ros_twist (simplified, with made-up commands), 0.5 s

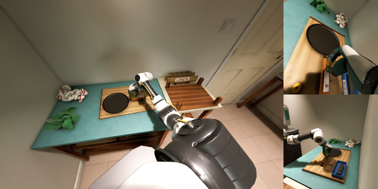R 534 -344 874, -1 0 -100, 72 69 -1, 17, tips 14 28 124, 24 60 125, 5 60 125, -10 42 56, -22 42 51. Base. Head -38 47. Camera 61 -55 1493, 53 -42 -74, -62 -79 1

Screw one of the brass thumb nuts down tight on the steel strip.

twist: {linear: {x: 0.000, y: -0.005, z: 0.001}, angular: {x: 0.00, y: 0.01, z: -1.96}}
gripper: {position: 0.002}
thumb: {thumb_x: 0.000, thumb_y: 0.000, thumb_z: 0.000}
index: {index_x: 0.000, index_y: 0.000, index_z: 0.000}
middle: {middle_x: 0.000, middle_y: 0.000, middle_z: 0.000}
ring: {ring_x: 0.000, ring_y: 0.000, ring_z: 0.000}
little: {little_x: 0.000, little_y: 0.000, little_z: 0.000}
cmd_vel: {linear: {x: 0.000, y: 0.000}, angular: {z: 0.000}}
head: {pan: 0.00, tilt: 0.00}
